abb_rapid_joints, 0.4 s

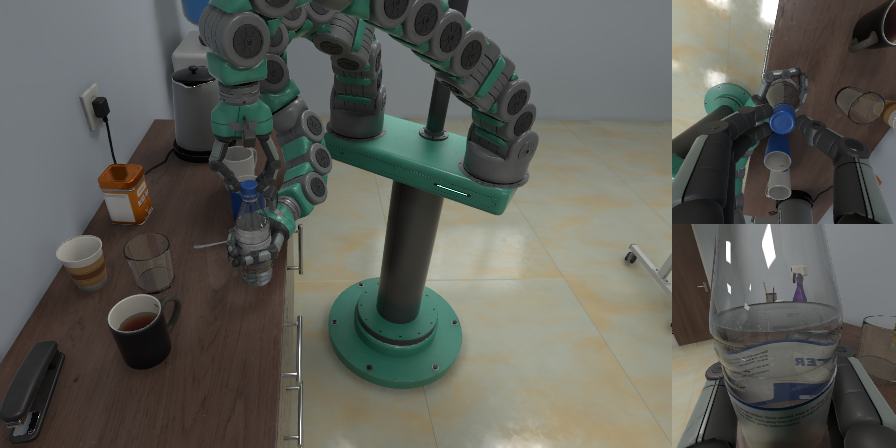R joints -16 15 24 36 -25 -31 54, 746 -57 89, 99 12 0, 12 -99 0, 0, tips 0 -10 143, 12 6 144, -12 6 144. L joints -25 18 1 3 -1 37 159, 702 -62 224, 0 0 -100, 73 -68 0, 24, tips 0 21 145, 12 -20 146, -12 -21 147. Camera 1179 397 635, -68 -40 -61, -53 85 4
T_ROB_R: MoveAbsJ [-16.5,15.5,24.1,35.6,-24.9,-31.1,53.7], vmax, fine, tool0;
T_ROB_R: g_MoveTo 0.0;
T_ROB_R: Set_thumb [0.0,-10.3,143.0];
T_ROB_R: Set_index [11.5,6.0,144.4];
T_ROB_R: Set_middle [-11.5,5.7,144.4];
T_ROB_L: MoveAbsJ [-24.9,18.5,1.1,3.3,-1.5,37.1,159.3], vmax, fine, tool0;
T_ROB_L: g_MoveTo 23.8;
T_ROB_L: Set_thumb [0.0,20.8,145.4];
T_ROB_L: Set_index [11.5,-19.7,146.4];
T_ROB_L: Set_middle [-11.5,-20.6,146.7];

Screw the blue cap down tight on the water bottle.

T_ROB_R: MoveAbsJ [-16.4,15.6,24.0,35.5,-25.2,-31.2,54.0], vmax, fine, tool0;
T_ROB_R: Set_thumb [0.0,-5.4,142.0];
T_ROB_R: Set_index [11.5,2.0,143.4];
T_ROB_R: Set_middle [-11.5,2.8,143.5];
T_ROB_L: MoveAbsJ [-22.2,18.4,-0.5,3.6,0.6,36.8,136.9], vmax, fine, tool0;
T_ROB_L: g_MoveTo 7.7;
T_ROB_L: Set_thumb [0.0,1.5,138.0];
T_ROB_L: Set_index [11.5,-6.7,142.4];
T_ROB_L: Set_middle [-11.5,-7.4,141.2];
